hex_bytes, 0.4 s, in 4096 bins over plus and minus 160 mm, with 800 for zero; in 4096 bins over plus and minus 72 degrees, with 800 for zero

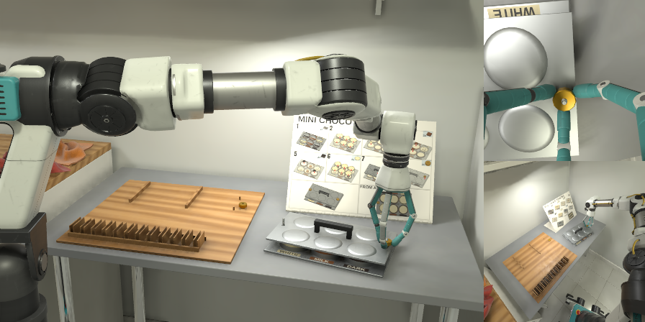R 366 615 1192, 0 100 0, 52 0 -85, 21, tips 0 -17 199, 15 9 199, -15 8 199. Base. Camera 1421, 0 32 95, 100 -1 0

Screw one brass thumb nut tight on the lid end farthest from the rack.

8077F98028027FEAB4E2180079E819887851828788844826800800800
